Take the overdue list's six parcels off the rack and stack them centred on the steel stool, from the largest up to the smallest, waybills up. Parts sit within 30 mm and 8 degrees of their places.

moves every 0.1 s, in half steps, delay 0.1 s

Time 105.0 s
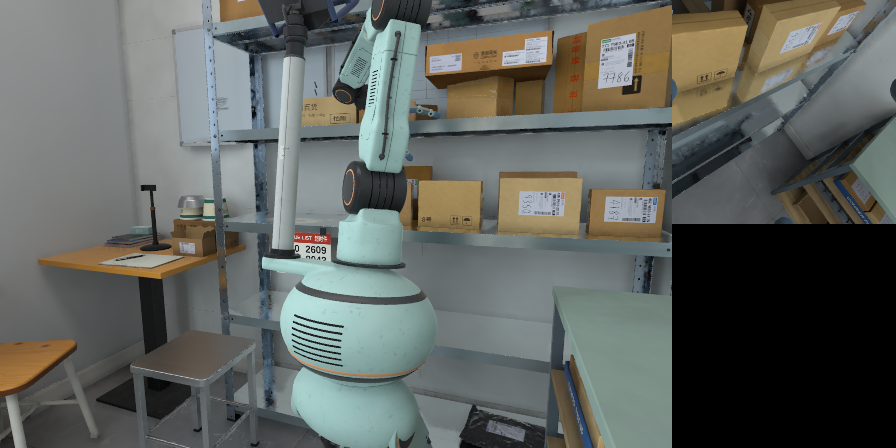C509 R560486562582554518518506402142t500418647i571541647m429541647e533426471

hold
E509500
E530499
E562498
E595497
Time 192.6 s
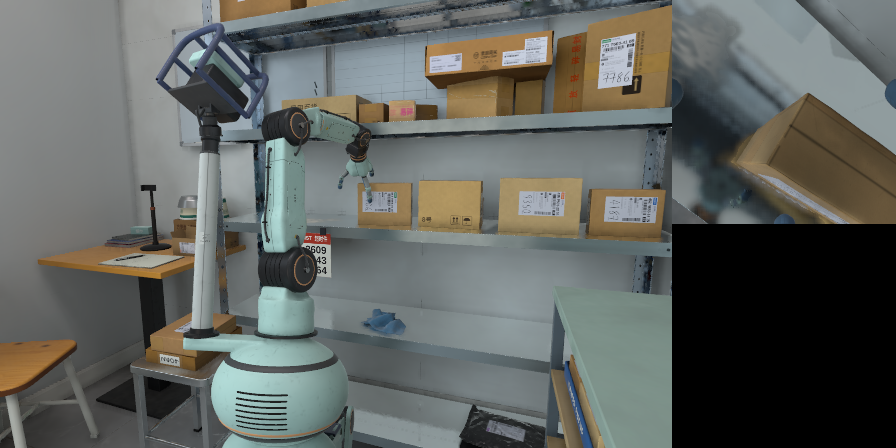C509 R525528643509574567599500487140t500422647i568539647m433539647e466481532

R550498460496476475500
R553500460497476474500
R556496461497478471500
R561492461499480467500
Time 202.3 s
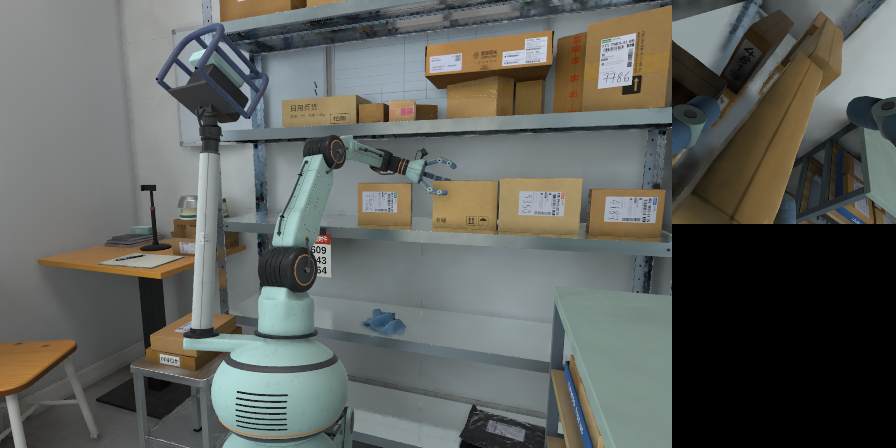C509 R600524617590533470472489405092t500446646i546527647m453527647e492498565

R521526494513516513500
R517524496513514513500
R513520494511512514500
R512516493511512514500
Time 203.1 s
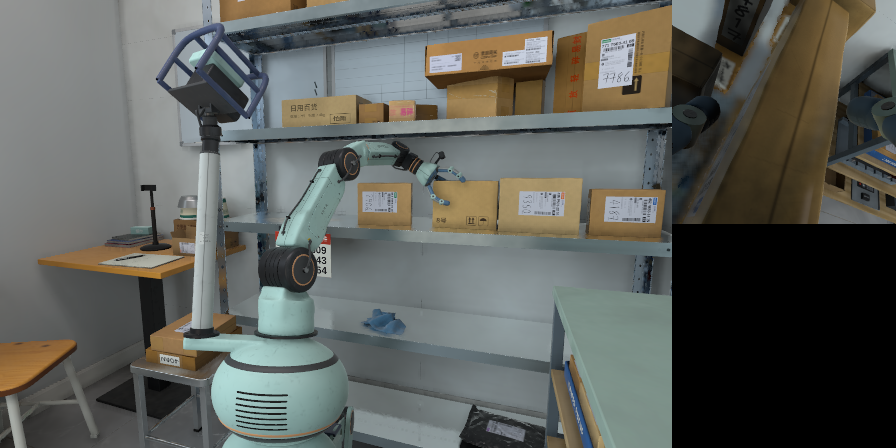C509 R605532614576555464457499410092t500446646i546527647m453527647e502507570

R500502500503500503500
hold
hold
Rt500511500i491495500m509495500
Rt500516502i487493500m513492500
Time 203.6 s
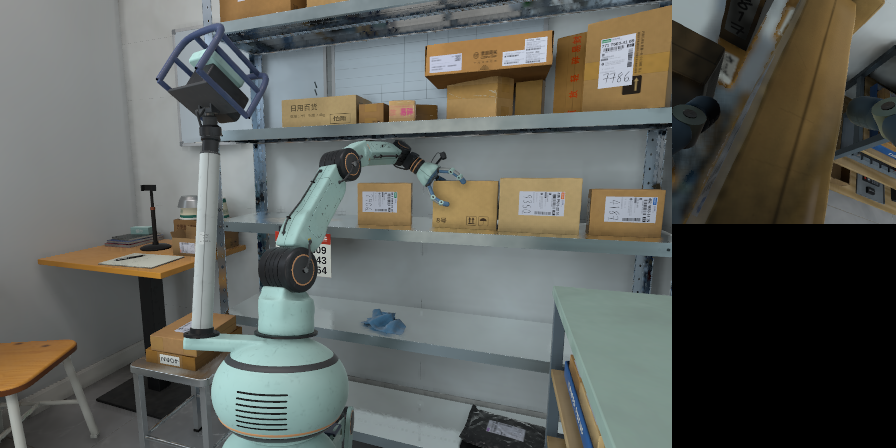C509 R605532614575556465457500410091t500446646i546527647m454527647e503507570

Rt500515502i487493500m513492500
Rt500514501i489493500m511493500
Rt500516500i493496500m507496500
Rt500517499i493495500m509495499
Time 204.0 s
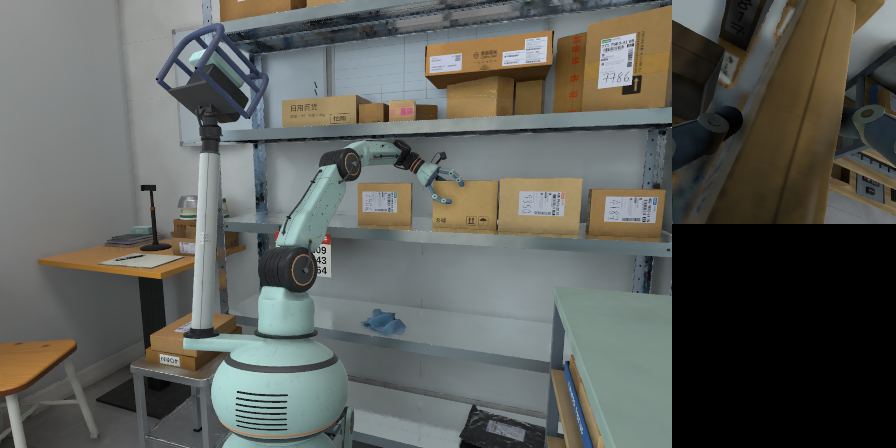C509 R605532614575556465457500410061t500462649i533520647m467520647e503507570

Rt500518498i491492499m511492498
Rt500518497i490488498m512489497
Rt500517496i489484496m511486496
Ri490482495m510483495
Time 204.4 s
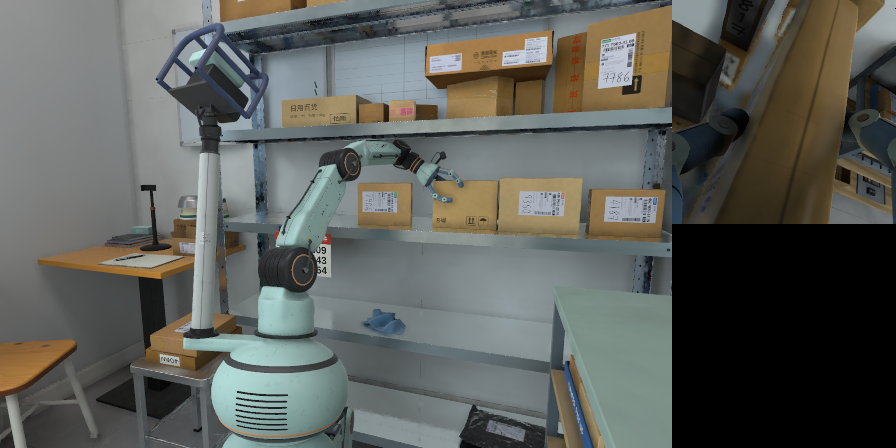C509 R605532614575556465458500409055t500465651i530521648m471521647e502507570

Ri492481495m508481495
hold
R500500500
R490494498495504497500
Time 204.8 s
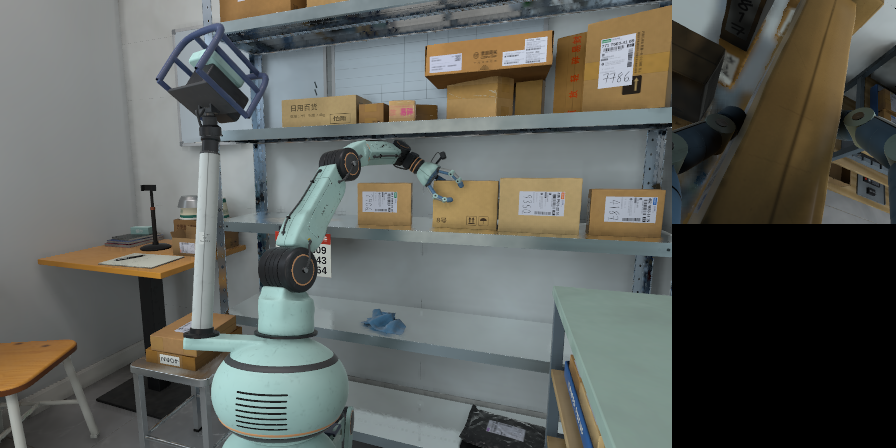C509 R605532614575556465458500409055t500463651i531517647m471518647e502506570

R479488493491506495500
R470480491488508492500
R464472488488510489500
R463472486487512487500
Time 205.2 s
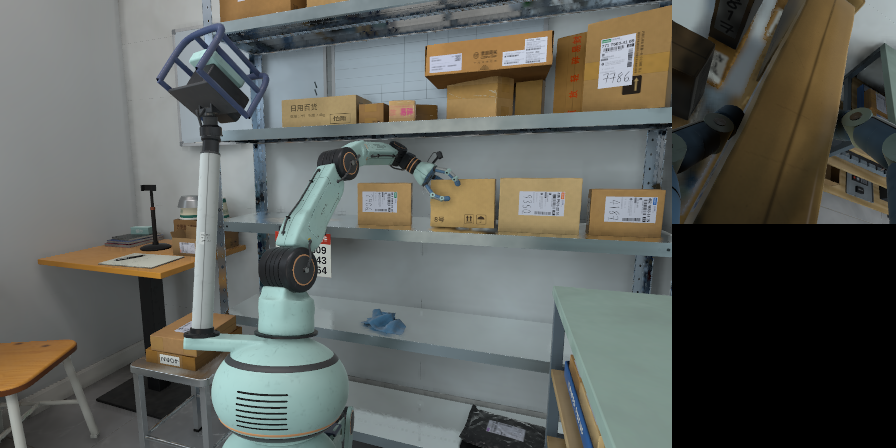C509 R600529613576550458453496412055t500462651i530517647m471517647e499505570

R461468483486512486500
R457470481487514484500
R453474479489514483500
R452484482492514483500
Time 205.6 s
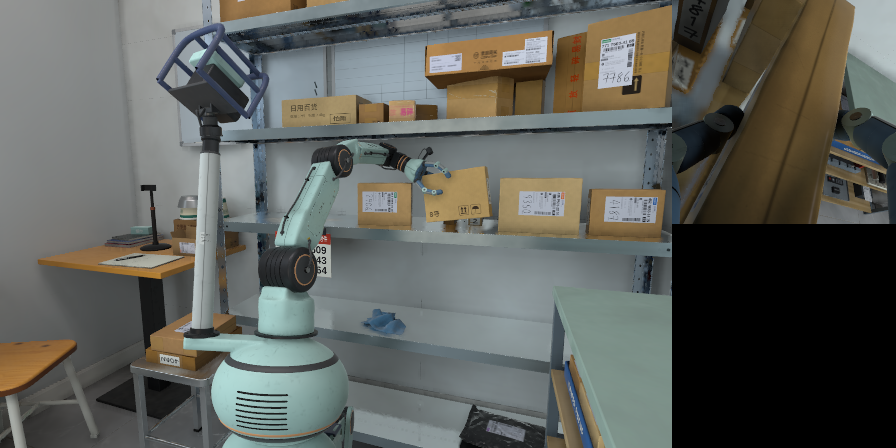C509 R591523609576538447445493417055t500462651i530517647m471517647e494503570

R449488482494512487500
R442492485498512488500
R433492487502510490500
R425496493504508492500
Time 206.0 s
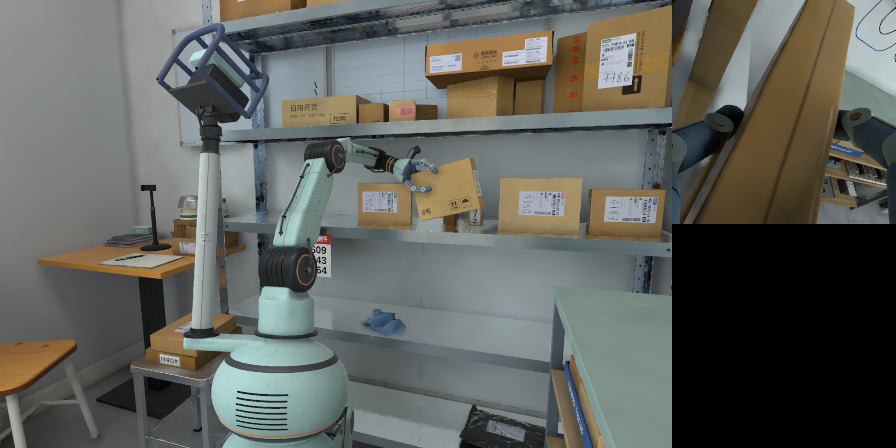C509 R580520605574530440438497422055t500462651i530517647m471516647e488499567

R419498498505506493500
R418500504507504492500
R418498507507504492500
R415496509509502492500
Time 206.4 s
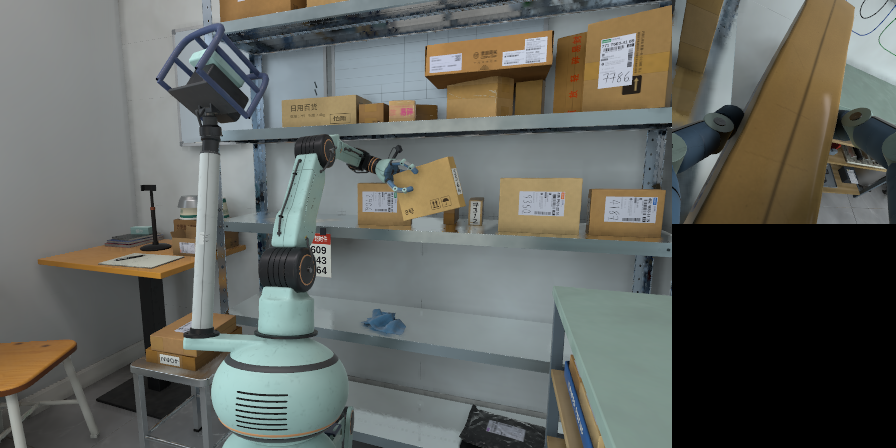C509 R563520606574528439435504424055t500462651i530517647m471516647e481495564

R415496512509498492500
R420494513508498494500
R426494513508498494500
R437500517509496492500
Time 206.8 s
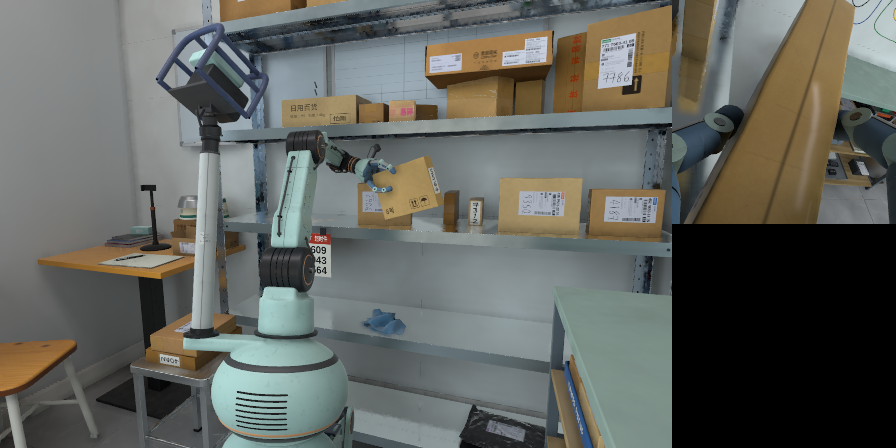C509 R545519609576528441437512424055t500462651i530517647m471517647e475492561

R451506522509496492500
R465512523509496495500
R475516523507496497500
R486510514
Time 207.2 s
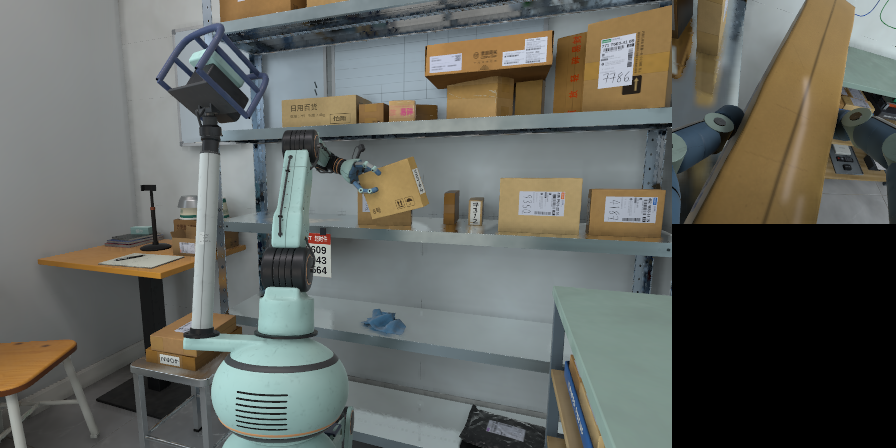C509 R535521614579529446440520422055t500462651i530517647m471517647e473492562

R495502507502498499500
R500498500
hold
B499500501
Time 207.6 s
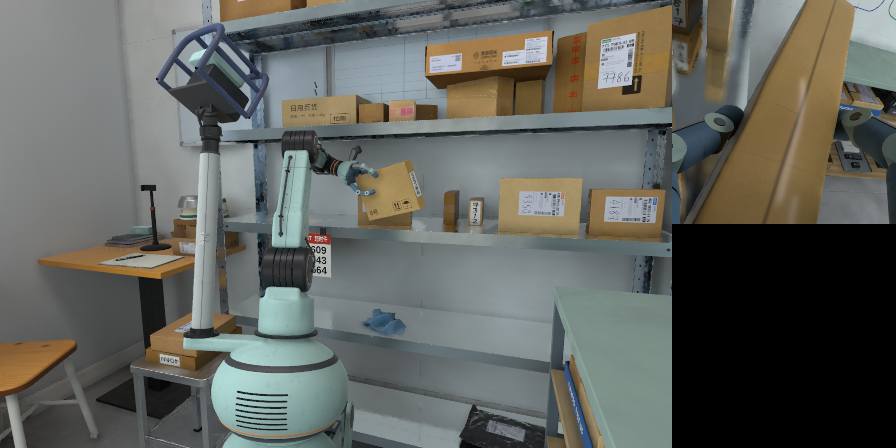C509 R534522615580530448441521422055t500462651i530517647m471517647e473492562

B495498506
B489495516
R500498497500500497500 B480492528
B473488540
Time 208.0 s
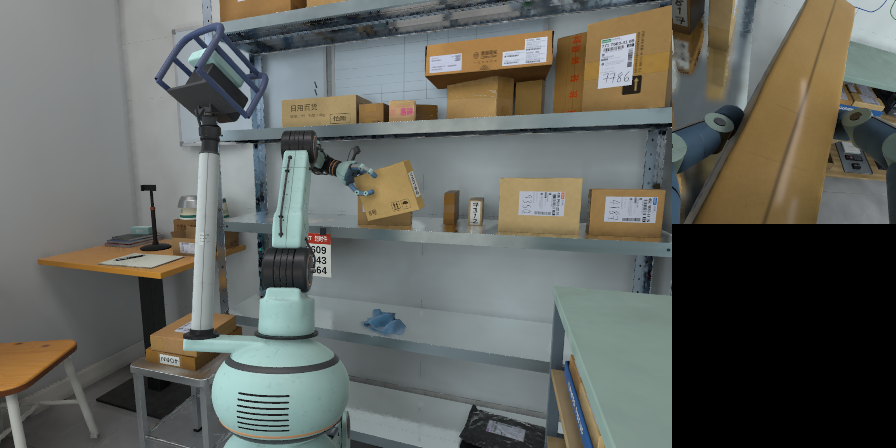C509 R532522614581530450444521420055t500462651i530517647m471517647e472492557

B466485550
R503496498499500498500 B460482558
B454479566
B450477573
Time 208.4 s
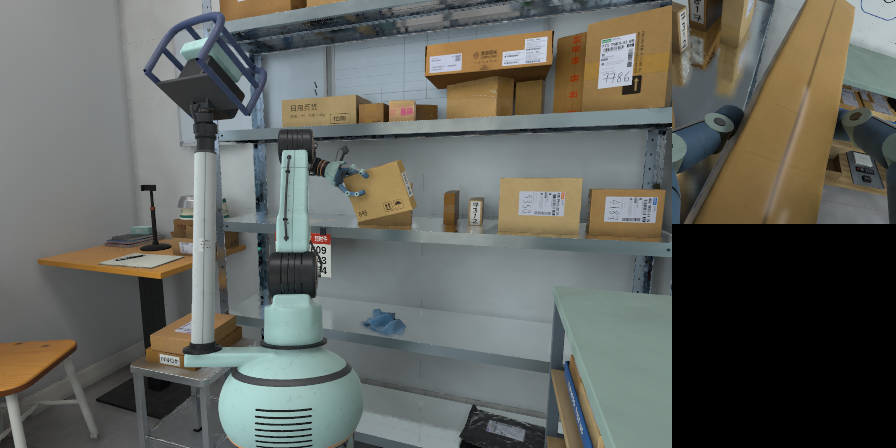C509 R521522607588529463457521412055t500462651i530517647m471517647e471492541

B448475577
B447475578
R500500500 B447475579
B448475577
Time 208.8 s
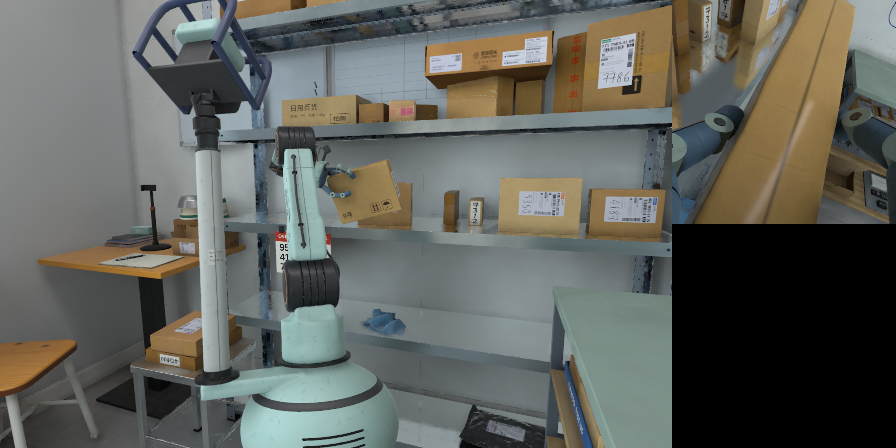C509 R508522593594529485478521405055t500462651i530517647m471517647e474492517

B450476574
B453478569
B458480563
B464483554
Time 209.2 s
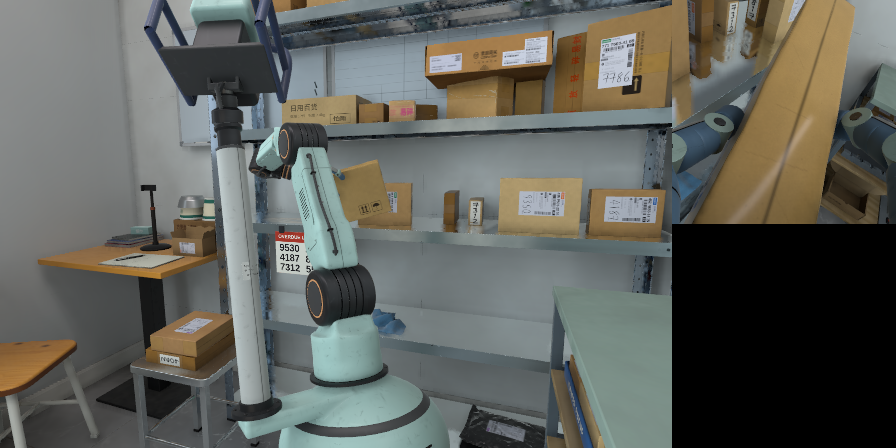C509 R499522578596529505499521402055t500462651i530517647m471517647e482492497

B471487543
B477491532
B485494521
B493498510
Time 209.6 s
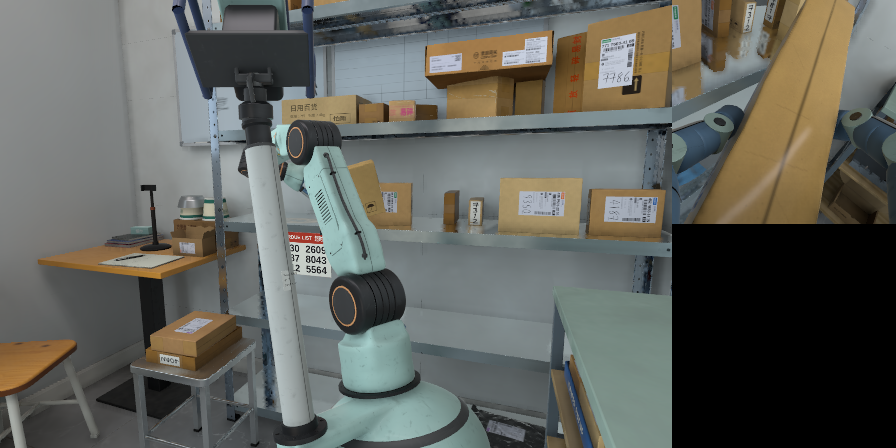C509 R495522569594529517511521403055t500462651i530517647m471517647e487492488

hold
hold
hold
hold
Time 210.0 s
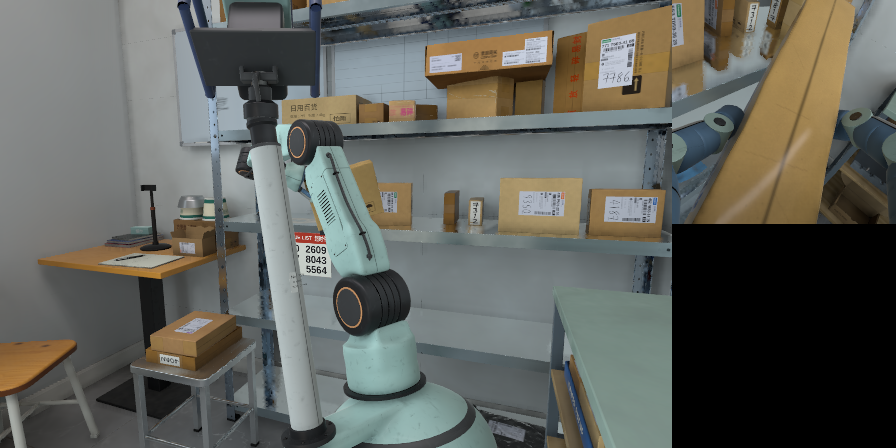C509 R494522568594529518512521403055t500462651i530517647m471517647e487492488

hold
hold
R489510505504498500500
R475526510508496503500
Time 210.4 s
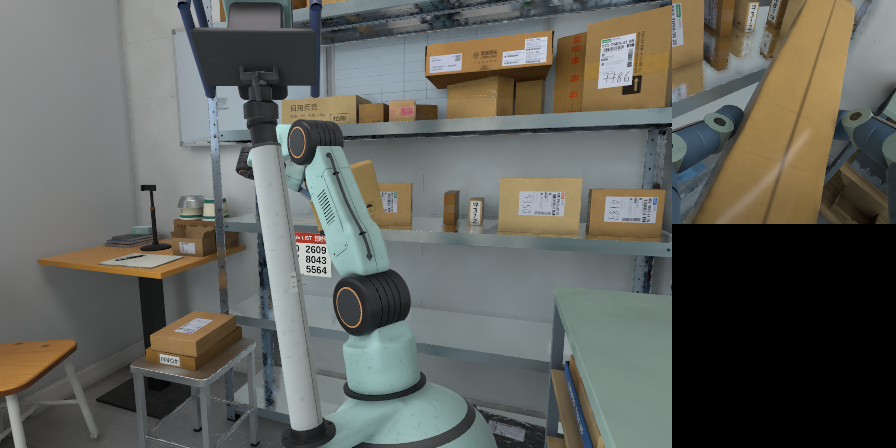C509 R494523569594529519512522403055t500462651i530517647m471517647e487493488

R452550518511492507500
R433572524515488511500
R421584527519484514500
R415592526523482514500
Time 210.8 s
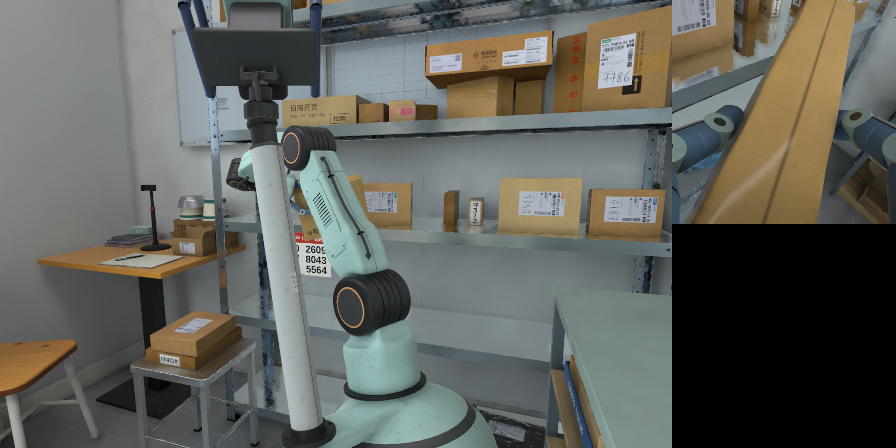C509 R481538574589534529518533407055t500462651i530517647m471517647e481497491

R413592524523484516500
R412594522523484516500
R414592520523482516500
R414592518523480516500
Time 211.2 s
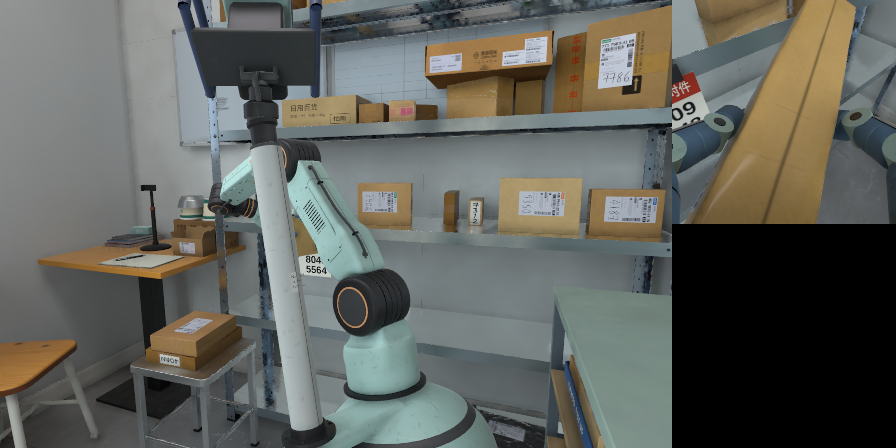C509 R462558580580538546524550417055t500462651i530517647m471517647e471504495

R412592516522480518500
R410594514524480518500
R411596512524478518500
R413594508524478518500
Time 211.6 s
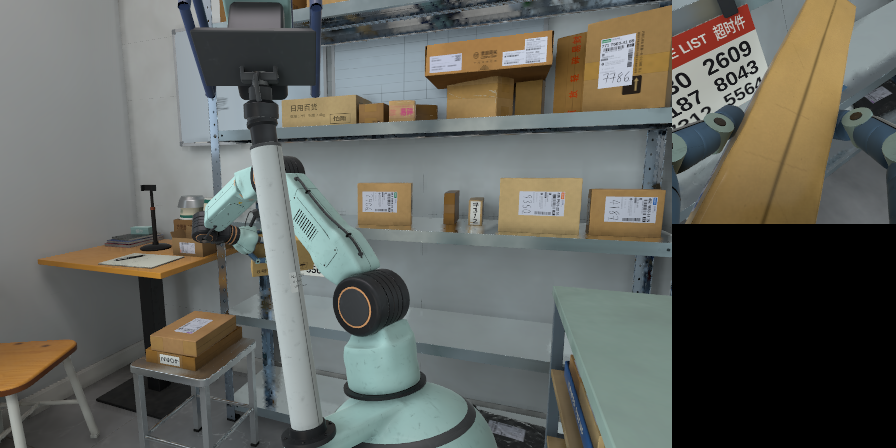C509 R443579584568538563528567431055t500462651i530517647m471517647e461514498

R413596506526476519500
R413596506526474519500
R413594502526474521500
R412596500528472521500
